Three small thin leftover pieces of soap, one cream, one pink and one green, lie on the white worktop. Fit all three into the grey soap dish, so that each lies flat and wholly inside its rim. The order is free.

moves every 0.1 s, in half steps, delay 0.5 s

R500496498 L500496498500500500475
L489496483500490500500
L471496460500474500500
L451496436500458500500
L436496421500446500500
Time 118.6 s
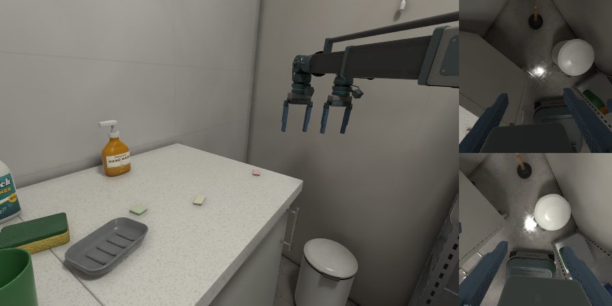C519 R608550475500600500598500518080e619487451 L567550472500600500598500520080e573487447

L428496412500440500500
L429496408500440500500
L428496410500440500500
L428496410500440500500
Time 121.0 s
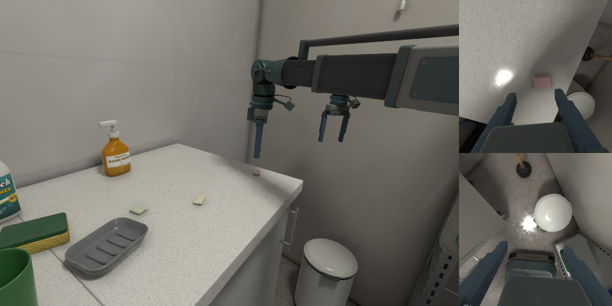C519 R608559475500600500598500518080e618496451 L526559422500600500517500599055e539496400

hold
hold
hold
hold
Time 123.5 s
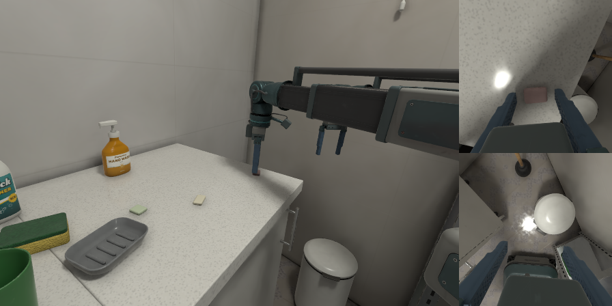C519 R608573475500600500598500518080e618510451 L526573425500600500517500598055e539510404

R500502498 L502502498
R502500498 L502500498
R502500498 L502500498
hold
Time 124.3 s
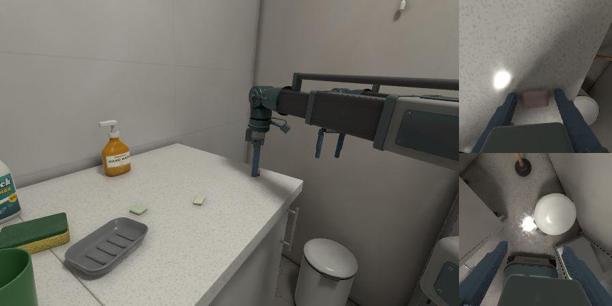C519 R608576475500600500598500518080e618513451 L526576425500600500517500598055e539513404

hold
hold
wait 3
L502496498500500500495
hold
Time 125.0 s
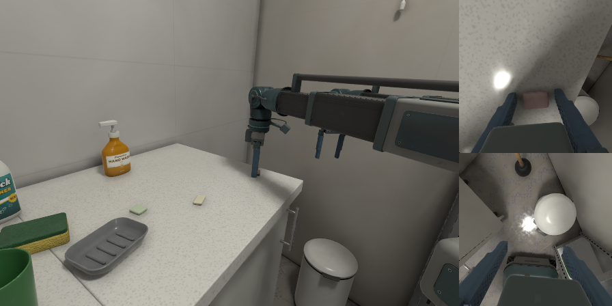C519 R608577475500600500598500518080e618514451 L526577425500600500518500598055e539514404

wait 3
R502488498e500492502 L502488500e500492502
R502474498e500478502 L502474500e500478502
R502460498e500464502 L502460498e500464502
R500458498e500462502 L500458498e500462500
R500470500e500474502 L500470498e500474500
R500486500
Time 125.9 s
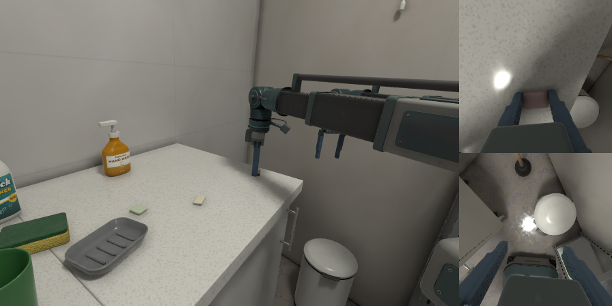C519 R608577475500600500598500518080e618514451 L526577425500600500517500598036e539514404

L502496498
hold
hold
R502496498 L484496477500502500500
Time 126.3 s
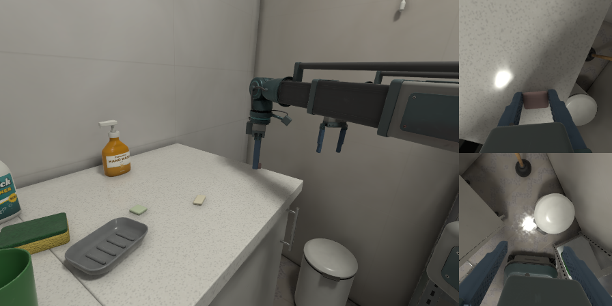C519 R608570475500600500598500518080e619507451 L526570425500600500517500598036e539507404

L462496451500504500500
L443496428500506500500
L436496415500506500500
L431496409500506500500
L431496409500506502500
L431496409500506502500
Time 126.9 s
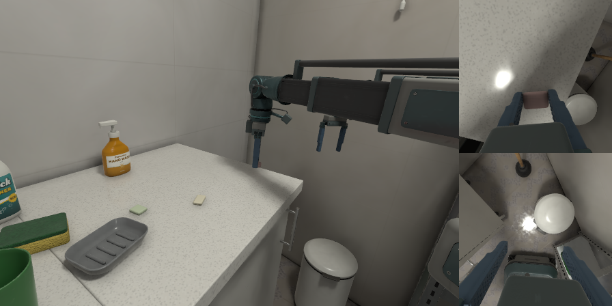C519 R608569475500600500598500518080e618506451 L525569424500600500518500598036e538506402

L431496409500508502500
L428496410500508500500
L430496411498506500500
L431496409498506502500
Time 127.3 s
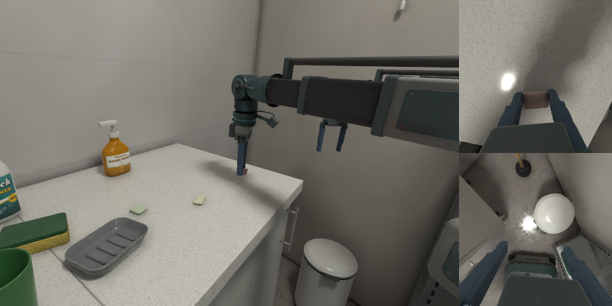C519 R608569475500600500598500518080e619506451 L511569407501600500522500597036e527506387

L431496409500506502500
L431496409500506500500
L430496411500506500500
L430496411498508502500
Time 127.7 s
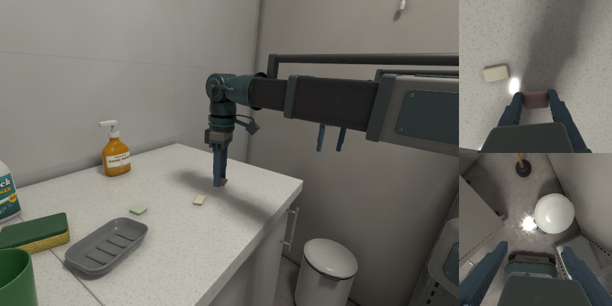C519 R608569475500600500598500518080e618506451 L498569390500600501527499596036e514506370

L430496411498508502500
L430496411500506502500
L432496413500506502500
L444496424500506500500
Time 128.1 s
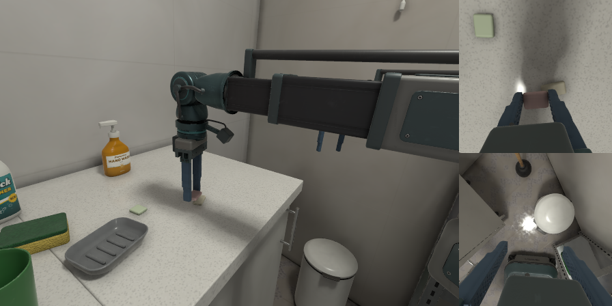C519 R608569475500600500598500518080e618506451 L480569368501600501532499595036e501506354

L456496441
L476496466498502502500
hold
L504496498
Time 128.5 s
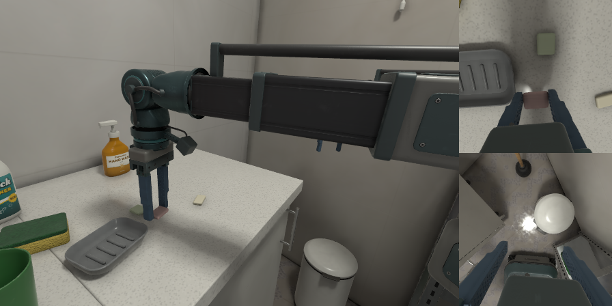C519 R608569475500600500598500518080e618506451 L465569349500600500537500593036e488506339

hold
hold
hold
hold
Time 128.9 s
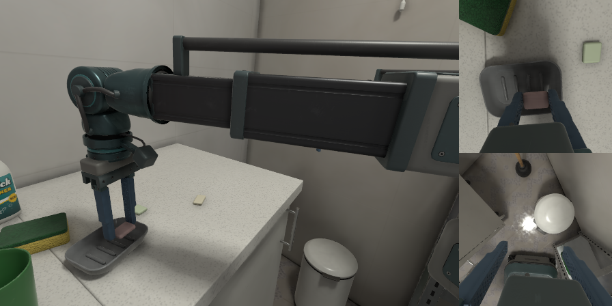C519 R608569475500600500598500518080e618506451 L454569336500600500540500592036e479506329

L504496498
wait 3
L504496494502498500500
L505496492
L504496494500498500500
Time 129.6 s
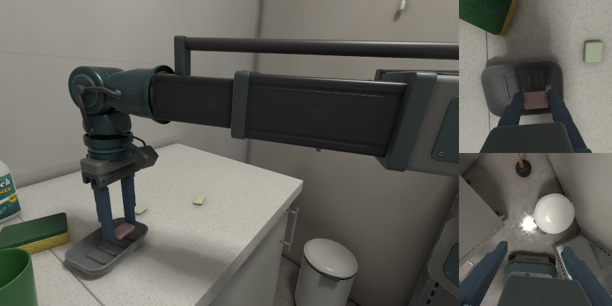C519 R608569475500600500598500518080e618506451 L455569336500600500540501592036e479506329

hold
hold
hold
hold
hold
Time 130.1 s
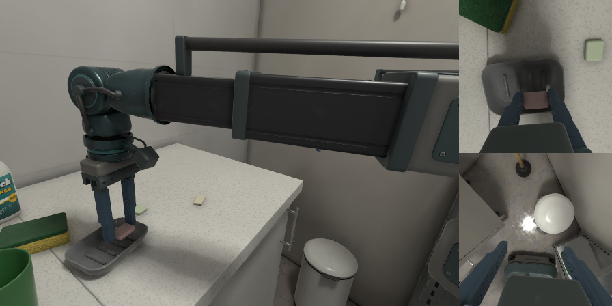C519 R608569475500600500598500518080e618506451 L455569335500600500539500592036e480506328

R502498498
R502500498 L502498498
R502502498 L502500498
R502504498 L502502498
R502504498 L502504498
R502504498 L502504498
R502506498 L502504498
R502506498 L502506498
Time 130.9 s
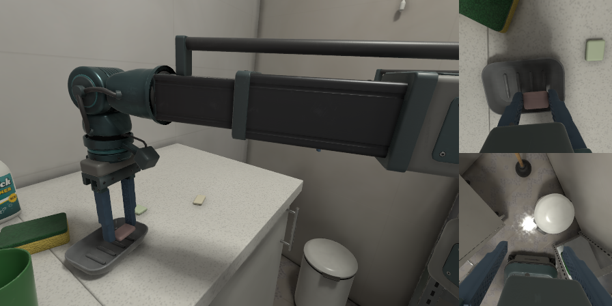C519 R608569475500600500598500518080e618506451 L455569335500600500539500592036e480506328

R502506498 L502506498
R502506498 L502506498
R502504498 L502504498
R502504498 L502504498
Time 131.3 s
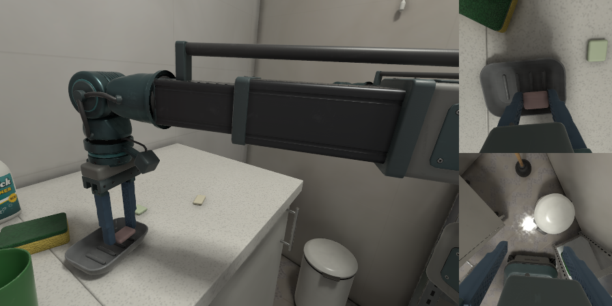C519 R608571475500600500598500518080e618508451 L455571335500600500539500592036e480508328

R502502498 L502502498
R502502498 L502500500
L502498500
hold
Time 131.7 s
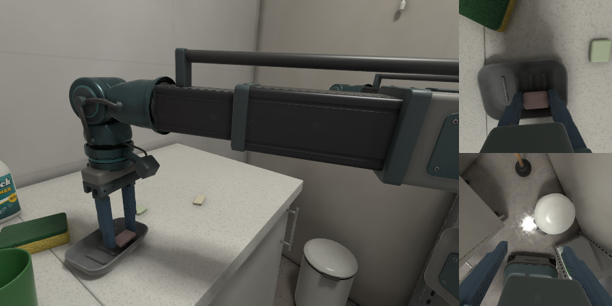C519 R608573475500600500598500518080e618510451 L455573335500600500539500592036e480510328

hold
L504496498500500500510
L504498498500500500504
hold
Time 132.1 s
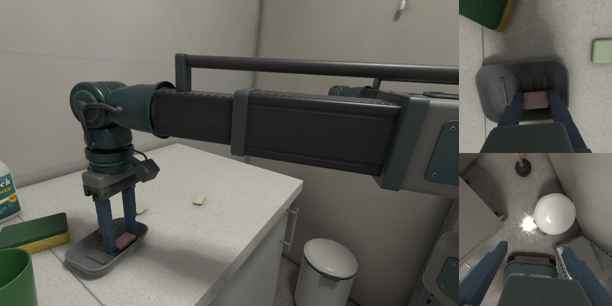C519 R607574475500600500598500518080e618511451 L455574335500600500539500592036e479511328

L502496498
hold
hold
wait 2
L502494498
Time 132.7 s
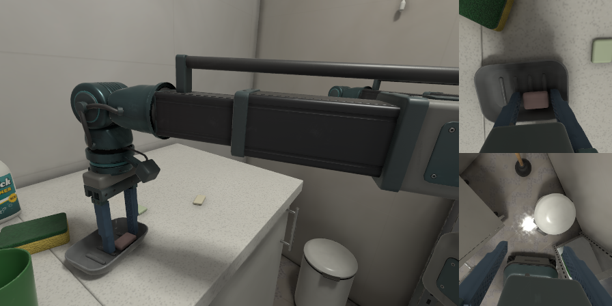C519 R607574475500600500598500518080e618511451 L455574335500600500539500592046e480511328

R504486498e500488500 L502486498e500488498
R504472498e500476500 L502472498e500476498
R502466498e500470500 L502464498e500470500
R502474500e500478500 L502474498e500478500
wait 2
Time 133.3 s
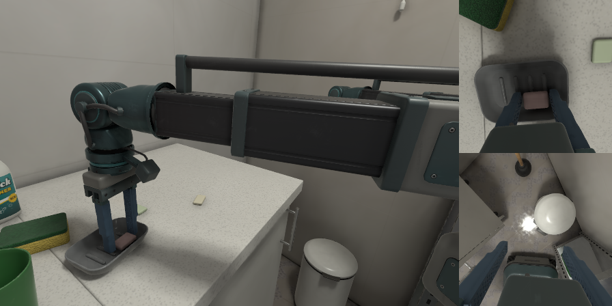C519 R607574475500600500598500518080e618511451 L455574335500600500539500592040e480511328

R502498498
hold
hold
L520496524500496500520
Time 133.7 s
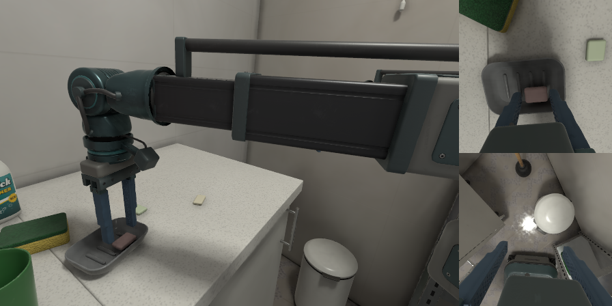C519 R608569475500600500598500518080e618506451 L455569335500600500539500592040e479506328

L540496549500492500500
L557496570500490500500
L566496583502488500500
L570496589502486500500
L572496590500484500500
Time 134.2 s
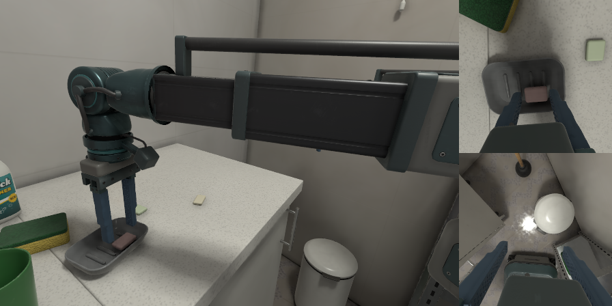C519 R608569475500600500598500518080e618506451 L455569336500600500538500592040e479506328

L572496590500486500500
L570496587502486500500
L558496577502488500500
L546496560500490500500
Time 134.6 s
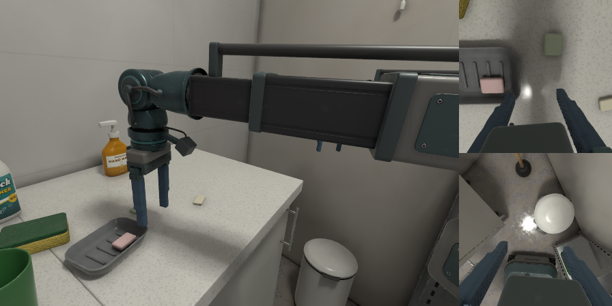C519 R608569475500600500598500518080e618506451 L468569352500600500531500595060e489506340

L526496532
L509496509
hold
L502496498
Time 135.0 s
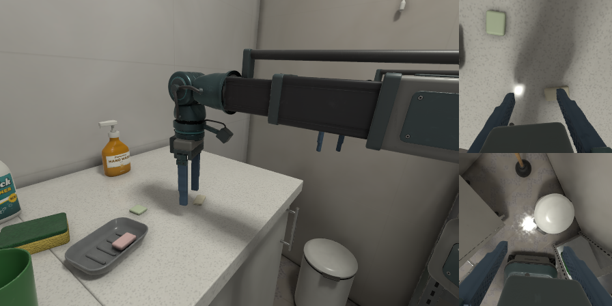C519 R608569475500600500598500518080e618506451 L482569371500600500520500598060e502506356

hold
hold
hold
hold
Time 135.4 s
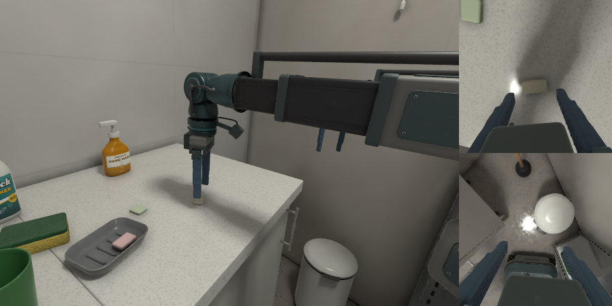C519 R608569475500600500598500518080e618506451 L487569377500600499517501599060e507506363

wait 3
R502498498 L500498498
R502500498 L500500498
R502502498 L502502498
R502504498 L502504498
R500504498 L502504498
R500506498 L502504498
R502506498 L502506498
R502506498 L502506498
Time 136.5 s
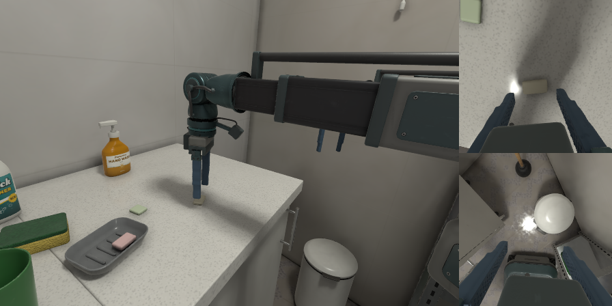C519 R608569475500600500598500518080e619507451 L487569377500600500517500599060e507507363

R502506500 L502506500
R502506500 L502506498
R502506498 L502506498
R502506498 L502506498
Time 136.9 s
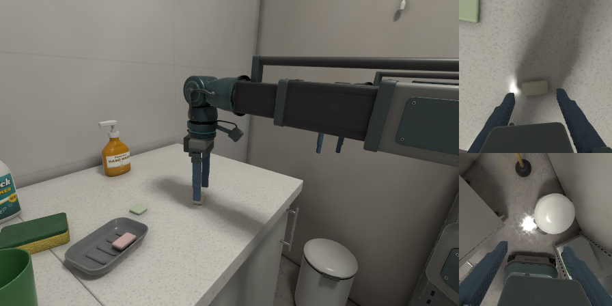C519 R608571475500600500598500518080e618508451 L487571377500600500517500599060e507508363

R502506498 L502506500
R502506498 L502504500
R502504498 L502504498
R502502498 L502502498
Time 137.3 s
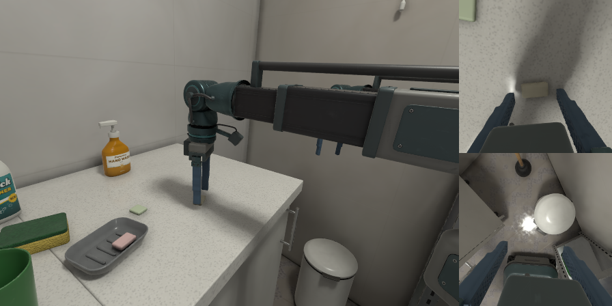C519 R608573475500600500598500518080e618510451 L487573377500600500517500599060e507510363

R502502498 L500502498
hold
R500500500 L502500498
hold
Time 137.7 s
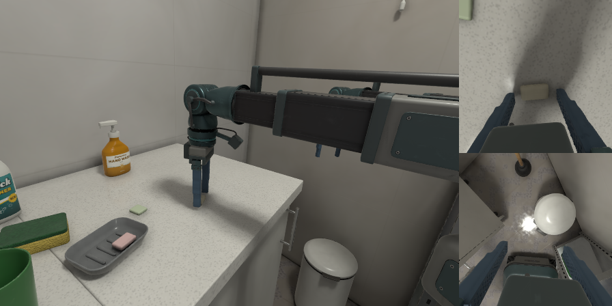C519 R608575475500600500598500518080e618512451 L487575377500600500517500599060e507512363

hold
R502496498
hold
hold
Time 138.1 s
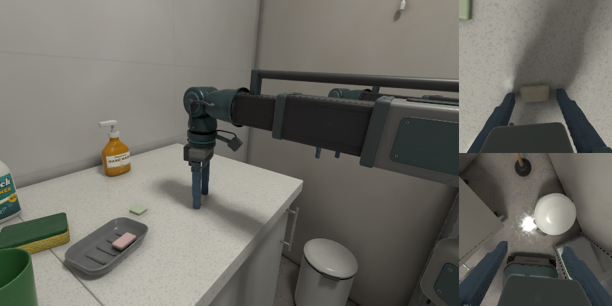C519 R608576475500600500598500518080e619513451 L487576377500600500517500599060e507513363

L502496498502500500477
R502496498
L502496498500500500500
hold
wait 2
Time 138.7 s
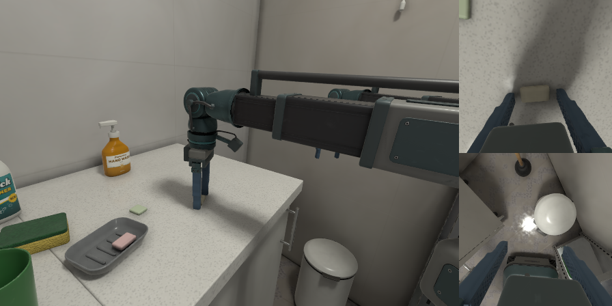C519 R608577475500600500598500518080e618514451 L487577377500600500517500599060e507514363

hold
hold
L500496500500500500495
hold
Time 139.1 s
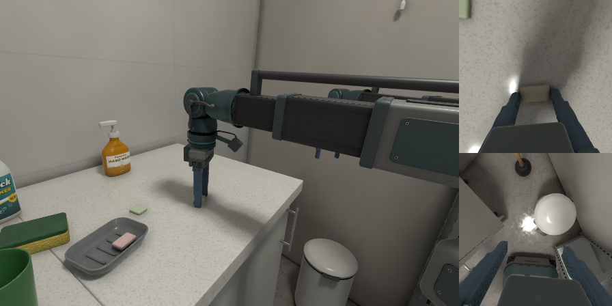C519 R608577475500600500598500518080e618514451 L487577377500600500517500599042e507514362

L502496498
hold
hold
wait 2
R502494498 L502494498
